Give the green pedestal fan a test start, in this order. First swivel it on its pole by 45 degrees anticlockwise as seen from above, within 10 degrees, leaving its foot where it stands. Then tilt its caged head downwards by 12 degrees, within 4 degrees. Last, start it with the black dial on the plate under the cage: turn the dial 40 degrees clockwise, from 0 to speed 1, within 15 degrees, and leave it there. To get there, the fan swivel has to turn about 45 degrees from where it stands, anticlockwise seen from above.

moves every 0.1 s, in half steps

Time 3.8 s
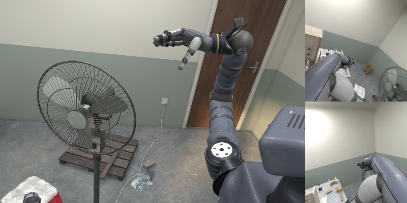C529 R523545418427555460434458562096t515488623i521606624m504606625r487607622l472604602e591599461 L492555293489543590599508508096t515512623i521394624m504394625r487393622l472396602e525609215

hold
R500502500 L500502500
R500510500e500512500 L500510500e500512500
R500522500e501522498 L500522500e500524500
R500532500e503532499 L500532500e500534500
R500540500e500540500 L500540500e500540500
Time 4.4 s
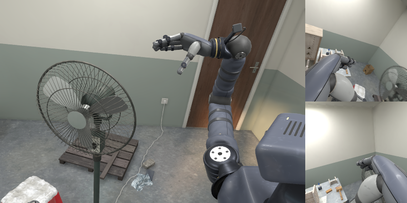C529 R523550418427555460434458562096t515488623i521606624m504606625r487607622l472604602e591603461 L492559293489543590599508508096t515512623i521394624m504394625r487393622l472396602e525614215

R500550500e494550503 L500550500e501550498
R500552500e489552503 L500552500e502552496
R500548500e492548503 L500548500e502548496
R500544500e500544500 L501544498e501544498
R501542498e503542499 L501540498e500542500
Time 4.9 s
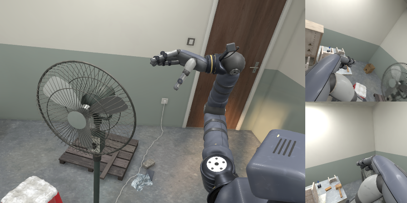C529 R523563418427555460434458562096t515488623i521606624m504606625r487607622l472604602e589617462 L492573293489543590599508508096t515512623i521394624m504394625r487393622l472396602e526627214

R501542498e503542499 L501540498e499542502
R500544500e500544500 L500544500e500546500
R500544500e500544500 L500546500e500546500
R500544500e500544500 L500544500e500544500
R500542500e503542499 L500542500e499542502
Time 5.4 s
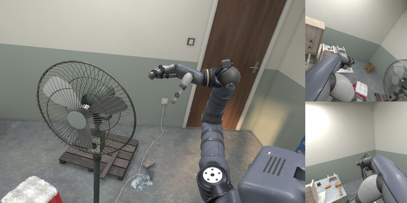C529 R523575418427555460434458562096t515488623i521606624m504606625r487607622l472604602e589629462 L492585292489543590599508508096t515512623i521394624m504394625r487393622l472396602e525639214

R502542501e503544499 L500544500e500542500
R502544501e502544501 L500544500e502544501
R500538500e503538499 L500538500e500538500
R500538500e500538500 L500538500e500538500
R500540500e500540500 L500540500e500540500
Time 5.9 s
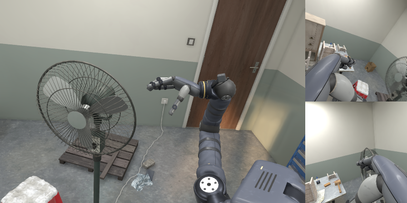C529 R523587418427555460434458562096t515488623i521606624m504606625r487607622l472604602e590640462 L492596293489543590599508508096t515512623i521394624m504394625r487393622l472396602e525650214

R501540498e500540500 L500540500e500540500
R501536498e505536498 L500536500e499536502
R500528500e514528494 L501526498e497530505
R500516500e511518497 L503516499
L502506501
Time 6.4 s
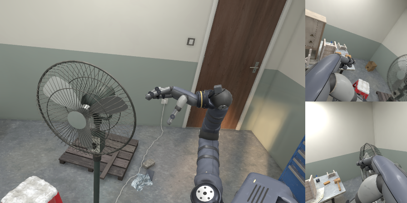C529 R523595418427555460434458562096t515488623i521606624m504606625r487607622l472604602e592649461 L492605292489543590599508508096t515512623i521394624m504394625r487393622l472396602e525659215

hold
hold
hold
hold
Ri500501500
Rt500495498i500506497m500503498r500501500
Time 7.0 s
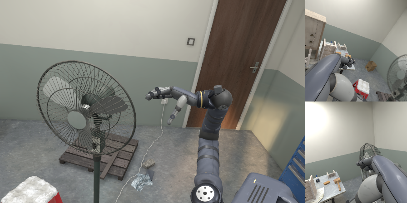C529 R523595418427555460434458562096t515488623i521606624m504606625r487607622l472604602e592649461 L492605293489543590599508508096t515512623i521394624m504394625r487393622l472396602e525659215

Rt497487494i500514492m500510494r500506497l500503498
Rt500481489i500521486m500516490r500511493l500507495
Rt501481486i500521484m500517488r500519487l498515488
Rt499488489m500511491r500514489l498516486
Rt499494493m500509492
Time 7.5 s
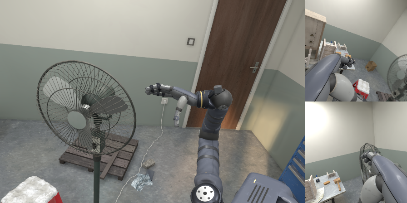C529 R523595418427555460434458562096t514465608i521629608m504626612r487625609l470620590e591649461 L492605293489543590599508508096t515512623i521394624m504394625r487393622l472396602e525659215

Rt500498497r500507494
Rl499504495
R500496504499500502500t501504504i500495504m500496504r500498502l501499502
R497484519497498510500
R494474537497498519500t500504504i500495504r500495504
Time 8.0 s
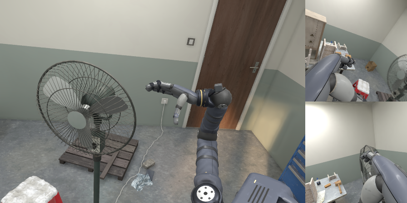C529 R523593421425551458436455562096t515467610i521625611m504626612r487626609l471621589e590650462 L493605292489543590599508508096t515512623i521394624m504394625r487393622l472396602e525659215

R491466556493498526500t500503502i500499501m500499500
R490468562492498532500t500499499m500499501l500501499
R491482552493498530500t500502501i500499500l500501500e331550499
R490496540494498524500t500509505i500495503m500496502e331538481
R492510537492500523500t500501502i500499501m500499501l500499501e353538466 Le499498502
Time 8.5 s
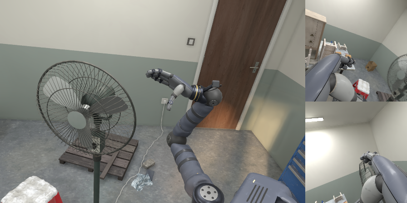C529 R520587435415527454447444564096t515473613i521622613m504623614r487625610l471620589e556662461 L492605293489543590599508508096t515512623i521394624m504394625r487393622l472396602e525659215

R496534541492500528500t500503502i500499501m500498501e368560451
R498560546490500531500t500495497i500502499m500501499e391586445
R497582548488502532500t500497499e422612441
R498596542487504529500e448628436 L499500502
R498604533486506527500t500499500m500501500e464630427
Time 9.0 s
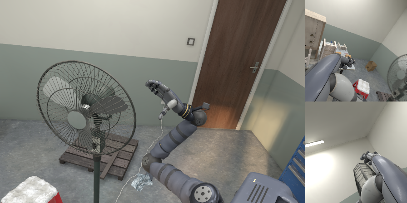C529 R519605447411496454465440572096t515469613i521624612m504624613r487625610l471619591e529687446 L492605293489543590599508508096t515512623i521394624m504394625r487393622l472396602e525659215

R500604525488504523500e458612412
R499602520489504521500
R498602517490504519500
R497604514491504518500
R496604512489504517500
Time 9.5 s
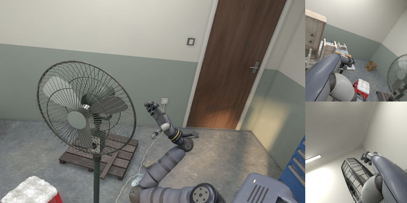C529 R519633452412473460481443580096t515469612i521624612m504624613r487625610l471619591e519712418 L492605293489543590599508508096t515512623i521394624m504394625r487393622l472396602e525659215

R495602509489504517500e475538392
R495602509488506514500e480526397
R494604508488506514500e487520405
R492604507488506514500e483502416
R489602508486506513500e483494425
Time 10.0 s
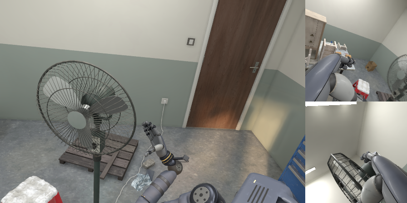C529 R517661455415456469494451587096t515469612i521624612m504624613r487625610l471619591e514718390 L492605292489543590599508508096t515512623i521394624m504394625r487393622l472396602e525659215

R486602506486506513500e492496430
R484602505484506514500e497498437
R481600506482508513500e481476454
R475600505480510512500e460446477
R468594506477512513500e453430495
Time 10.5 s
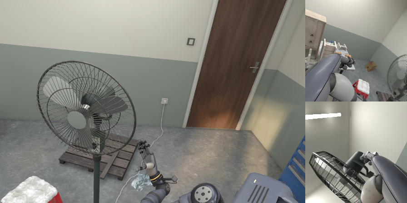C529 R512688456420442485507467594096t515469612i521624612m504624613r487625610l471619591e508712376 L492605292489543590599508508096t515512623i521394624m504394625r487393622l472396602e525659215

R455580508476514512500e454424501
R445558510472514510500e458420498
R438526510470514509500e460408495
R436498509471514507500e463396494
R445480510475512505500e472402497
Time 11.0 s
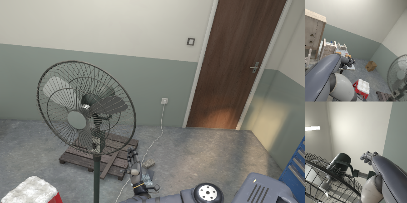C529 R496697460426434513522494597096t515469612i521624612m504624613r487625610l471619591e497688375 L492605293489543590599508508096t515512623i521394624m504394625r487393622l472396602e525659215

R460478508483508502500e482422500
R479486505491504500500
R496496503
hold
hold
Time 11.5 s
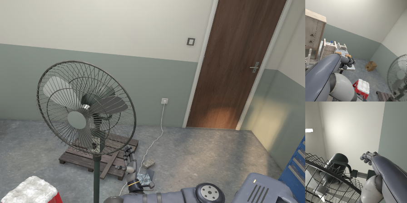C529 R492694461427435519525500597096t515469612i521624612m504624613r487625610l471619591e495677375 L492605293489543590599508508096t515512623i521394624m504394625r487393622l472396602e525659215

R492490503
R484480505
R474472507
R469468508e496462507
R466464509502500501500e495454509
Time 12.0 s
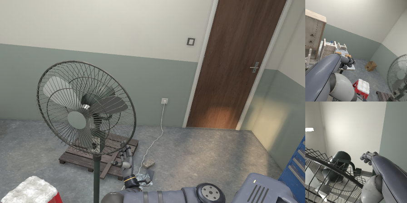C529 R486688462427434518525500597096t515469612i521624612m504624613r487625610l471619591e494671375 L492605292489543590599508508096t515512623i521394624m504394625r487393622l472396602e525659215

R466466509t500505502i500497503m500496503r500497503l501495504e497462501
R471472507t500510506i500489508m500488508r500489508l501488510e499474497
R478478507t500511507i500488509m500488509r500488508l500488510
R489486503i500487508m500488508r500488508l500489507
Rt500504502i500487506m500488505r500488505l500489506
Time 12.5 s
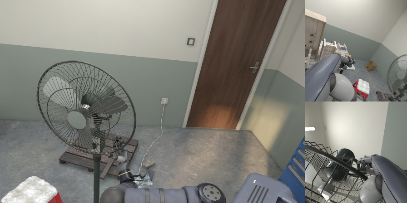C529 R480682464427434518525499597096t515481620i521610622m504610623r487611619l472603603e494665375 L492605292489543590599508508096t515512623i521394624m504394625r487393622l472396602e525659215

Rt500503501i500486504m500487503r500489503
Rt500506503i500489502m500488501r500489501l500496502
Rt500509504i500503499m500499500r500488501
Rt500511504i500506499r500494500l500497502
Rt500512502r500499500
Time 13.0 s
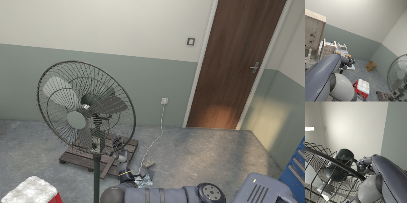C529 R480682464427434518525499597096t515489623i521608623m504603625r487599621l472596607e494665375 L492605293489543590599508508096t515512623i521394624m504394625r487393622l472396602e525659215

R501498498500498500500t500507502i500487503m500495501r500498501l500498501
R510500507500492500500t501521503i500477504m500489501r500494501
R520500517500486500500t502536503i499473503m500485501r501492501l500501500
R532498526500480500500t503541502
R541498533500472500500t504547503i499477501m500487500r500495501l500498501
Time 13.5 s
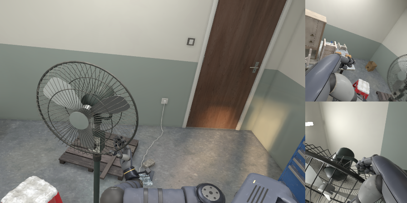C529 R485682467425434509513499599094t512489623i521599625m504599626r488596622l472595607e493669378 L492605292489543590599508508096t515512623i521394624m504394625r487393622l472396602e525659215

R543498538500470500500r500494501l501497501e506544562
R541498542498470499500t506546503e509540568
R538498545498470499500t506544503r500495500
R534498547499470502500e520556565
R531498548499470502500e527566560
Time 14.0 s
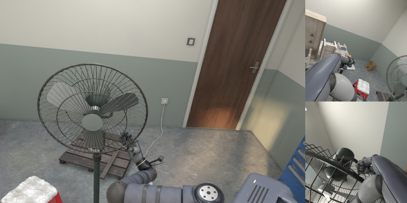C529 R494682478426434488484499599094t513489623i521599625m503599626r487596622l473592608e496682395 L492605292489543590599508508096t515512623i521394624m504394625r487393622l472396602e525659215

R529498549500470500500e535570559
R525498552498470499500e539566559
R522498552497470501500e544560562
R518498552497470501500e551554563
R516498551498470499500e555548563
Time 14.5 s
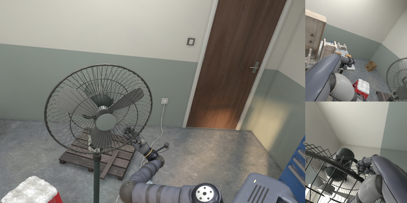C529 R501682490432434467457499590094t514489623i521599625m503599626r487596621l473592608e508699412 L492605292489543590599508508096t515512623i521394624m504394625r487393622l472396602e525659215

R511498544498476499500e548534555
R505498534500482500500t506545502r500494501e538522540
R498502521502490501500e528518524
R493506514505498503500e520518513
R487512516509500505500e523522512
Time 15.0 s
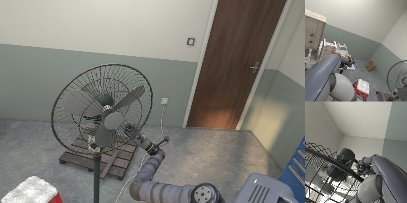C529 R502683497438435457448494585093t519490624i521599625m504598626r487594622l473592608e518706422 L493605292489543590599509508096t515512623i521394624m504394625r487393622l472396602e525659215

R482518522512500507500t500545502r500496500e532526517
R478524525513500509500t496545502m501489499e536522521
R475526525513500509500t490545502e533510527
R474524523512500507500t487547502r501497500 L493502505
R479518514509500505500t487547501
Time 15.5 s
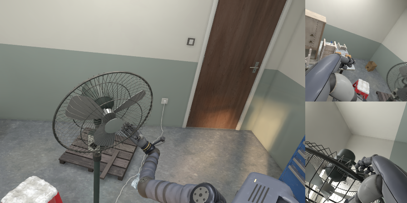C529 R499688503443436449448480583093t515490624i521599625m504598625r487595622l473592608e527710429 L493605293489543590599508508096t515512623i521394624m504394625r487393622l472396602e525659215

R486506504t492545502
Rt501545502i499479501
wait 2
R495498497t501534503i499484501m500492500r501496500
Rt500511503i500495501m500497500r500499500
R496500498t500499500i500501500m500501500r500501500l500501500
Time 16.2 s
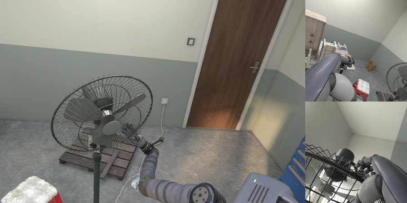C529 R498688503444436448448479583095t513488623i522599625m504598625r488596621l473592608e528710431 L493605293489543590599508508096t515512623i521394624m504394625r487393622l472396602e525659215

R500504500t500498499i500502500m500502500r500502500l500502499
R508512506t499499499i500503500m500504500r500504500l500503499
R515522515t499498499i500504500m500504500r500505500l500504498
R525534522497500501500t501491494i500512495m500513496r500516496l499515492 L500500500
R532544526490500502500t501496499i499507498m500503501r500506500l499510495
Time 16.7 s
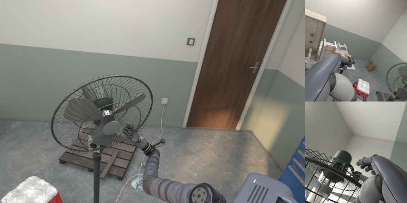C529 R502694507444434450448480583096t514482620i522608623m504608623r488607620l473600605e533711434 L492605293489543590599508508096t515512623i521394624m504394625r487393622l472396602e525659215

R526552518478498502500t502505502i499499501m500500501l499507497
R515558506469496504500r500496502
R498564490465494506500 L499500497
R486564479465494506500e484534453
R472566467465496506500e472534438
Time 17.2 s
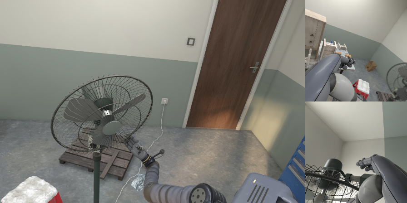C529 R503711507449420469445503584096t515489623i521604625m504605625r488605621l472603603e535718429 L492605293489543590599508508096t515512623i521394624m504394625r487393622l472396602e525659215

R458566455464496508500
R446562444464496508500
R436558437466494509500
R431552434467494507500
R426546434469496508500
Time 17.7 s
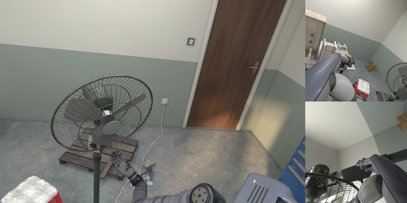C529 R487726492455411496441526576096t515489623i521604625m504605625r488605621l472603603e523722409 L492605293489543590599508508096t515512623i521394624m504394625r487393622l472396602e525659215

R424538435470496509500
R421530436469496511500
R416520436468496510500e452466441
R414512441467496512500
R419498457466496514500
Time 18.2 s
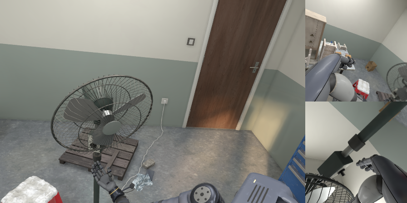C529 R465733476465409522435541563096t515489623i521604625m504605625r488605621l472603603e511715391 L492605292489543590599508508096t515512623i521394624m504394625r487393622l472396602e525659215

R428486473467496515500
R447480493475496514500
R468480506481498510500
R486488509490500506500
R496496503
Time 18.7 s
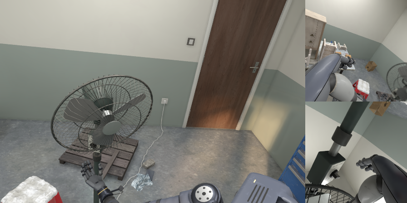C529 R455729475473412538429545554096t515489623i521604625m504605625r488605621l472603603e505706386 L492605293489543590599508508096t515512623i521394624m504394625r487393622l472396602e525659215

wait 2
Rt505503501i500502499
Rt533524502i501508497m500508499r500503499
Rt556554489i503525487m500522495r499512496l497504497
Rt552579469i505531479m500536487r497528486l493511492
Rt516587453i505528478m500534484r496529484l490517486
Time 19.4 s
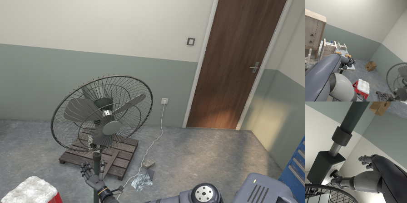C529 R455729475472412538429545554074t571537614i523626614m504627620r486618617l469607600e505706386 L492605293489543590599508508096t515512623i521394624m504394625r487393622l472396602e525659215

Rt488565461i503517484m500522485r496526481l491515486
Rt480535478m500510491r498513489
Rt490509495i499499500m500503497l498503495
Rt495494506i494479517m500480513r500492507l499500500
Rt493480512i490448526m500432518r502452522l501483512
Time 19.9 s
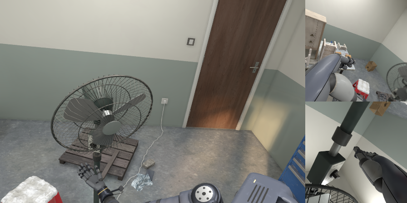C529 R455729475472412538429545554025t560599578i524634608m504645609r483642601l460622586e505706386 L492605293489543590599508508096t515512623i521394624m504394625r487393622l472396602e525659215

Rt482466511i493423519m501402485r505410503l509440515
Rt471457501i497432506m502420458r507411464l516420485
Rt471463496m502462456r505447447l515439460
Rt481478494i501489497m501492479r502486462l510476461
Rt491490497i500497499m501498493l504497485
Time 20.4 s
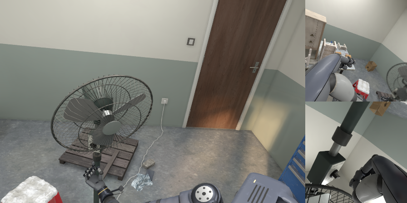C529 R455729475472412538429545554000t527548586i517551625m506544579r490540570l477539565e505706386 L492605292489543590599508508096t515512623i521394624m504394625r487393622l472396602e525659215

Rt495497496i500497499m500500495r500500496l501500495
R497494505t497499497l500500497
R492486516t499499497i500499500
R484476530t499500498
R479470541t499500498
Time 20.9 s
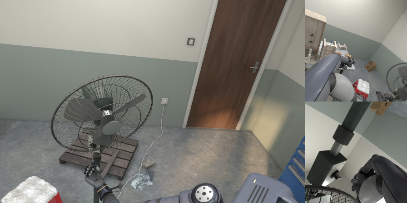C529 R453726478472412538429545554000t522544581i517548624m506544575r490540566l478539560e505705389 L492605292489543590599508508096t515512623i521394624m504394625r487393622l472396602e525659215

R476466546
R476464546
R478468538
R483476527
R490484519
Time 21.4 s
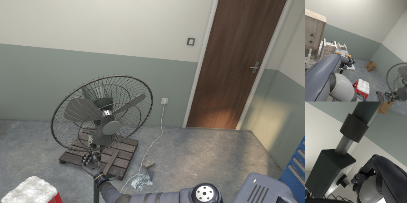C529 R447718489473412538429545554000t521544580i517548625m506544575r490540566l478539560e504702397 L492605293489543590599508508096t515512623i521394624m504394625r487393622l472396602e525659215

R493488514
R497490510
R501488503
R504486500
R505486498
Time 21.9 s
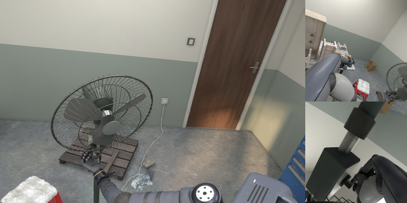C529 R446715491472412538429546554000t521544580i517549625m506544575r490540566l478539560e504701398 L492605293489543590599508508096t515512623i521394624m504394625r487393622l472396602e525659215

R505484498e491484495
R506478497
R505482498i500498499
Ri500497499
R503498499i500497499
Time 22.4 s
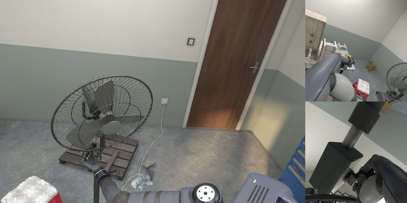C529 R447712491472412538429545554000t521544580i517550625m506544575r490540566l478539560e502698397 L492605292489543590599508508096t515512623i521394624m504394625r487393622l472396602e525659215

Ri500499500
Ri501496499
R503498499
Ri501494498
R501508494
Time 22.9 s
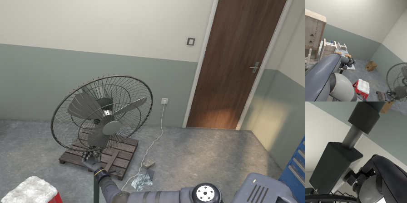C529 R447712491472412538429546554000t521544580i517550625m506544575r490540566l478539560e502698396 L492605293489543590599508508096t515512623i521394624m504394625r487393622l472396602e525659215

R499526477i501494498
R503542463i501494498
R517550459i501495498
R525550461i500501500
R526554464i499503501
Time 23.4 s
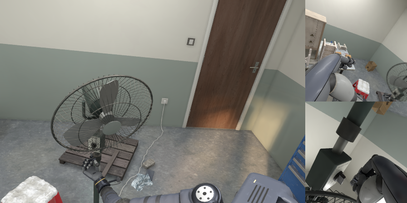C529 R450722482472412538429546554000t521544580i518544623m506544575r490540566l478539560e504703392 L492605292489543590599508508096t515512623i521394624m504394625r487393622l472396602e525659215

R526556468
R522558471
R518554475
R514544482
R511530488
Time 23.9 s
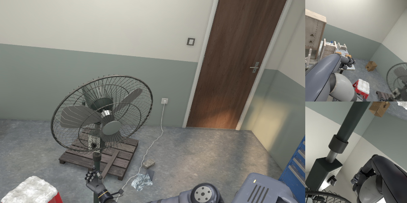C529 R456737475472412538429545554000t521544580i517548624m506544575r490540566l478539560e509712390 L492605292489543590599508508096t515512623i521394624m504394625r487393622l472396602e525659215

R505514496
hold
R500498500
hold
hold
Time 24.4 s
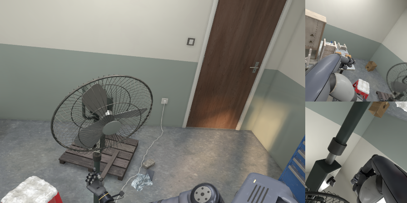C529 R457739474472412538429545554000t521544580i517548624m506544575r490540566l478539560e510713390 L492605292489543590599508508096t515512623i521394624m504394625r487393622l472396602e525659215

hold
hold
hold
hold
hold
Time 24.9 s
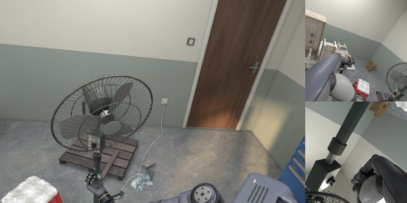C529 R456738474472412538429545554000t521544580i517548624m506544575r490540566l478539560e510713390 L492605292489543590599508508096t515512623i521394624m504394625r487393622l472396602e525659215

hold
hold
hold
hold
hold
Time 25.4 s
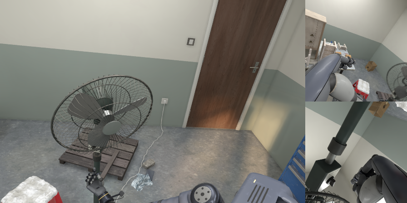C529 R456738474472412538429545554000t521544580i517548624m506544575r490540566l478539560e510713390 L492605292489543590599508508096t515512623i521394624m504394625r487393622l472396602e525659215

hold
hold
hold
hold
hold
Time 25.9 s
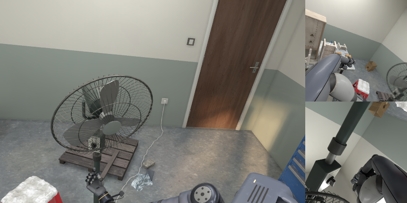C529 R456738474472412538429545554000t521544580i517548624m506544575r490540566l478539560e510713390 L492605293489543590599508508096t515512623i521394624m504394625r487393622l472396602e525659215

hold
hold
hold
hold
hold
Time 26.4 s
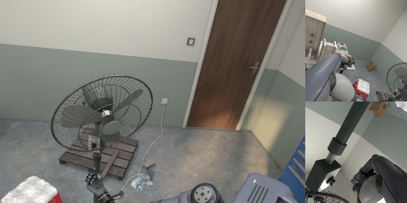C529 R456738474472412538429545554000t521544580i517548624m506544575r490540566l478539560e510713390 L492605292489543590599508508096t515512623i521394624m504394625r487393622l472396602e525659215

hold
hold
hold
hold
hold
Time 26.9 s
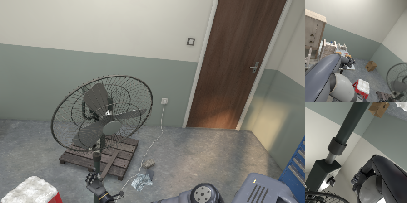C529 R456738474472412538429545554000t521544580i517548624m506544575r490540566l478539560e510713390 L492605292489543590599508508096t515512623i521394624m504394625r487393622l472396602e525659215

hold
